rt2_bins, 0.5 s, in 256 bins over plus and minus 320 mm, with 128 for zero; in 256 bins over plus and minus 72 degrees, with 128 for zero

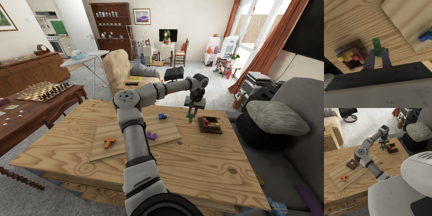R 770 -127 116, 0 0 -100, 20 98 0, 19. Base. Camera 255 9 574, 77 8 -63, 10 -99 0

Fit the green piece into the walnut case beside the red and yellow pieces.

0 135 100 127 128 129 62 225 128 128 128
